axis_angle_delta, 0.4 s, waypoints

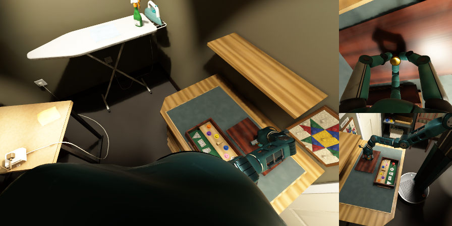R 552 -305 46, 12 -2 -99, -98 -19 -12, 19, tips 0 -18 151, 15 9 151, -15 9 151. Base. Camera 92 29 821, 47 22 -86, 43 -90 0

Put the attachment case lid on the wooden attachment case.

position: -2.9 2.5 6.2; gripper: 1.5; thumb: 0.0 2.6 -1.6; index: -3.3 -1.8 -2.6; middle: 3.2 -1.9 -2.5
base: 0.0 0.0 0.0
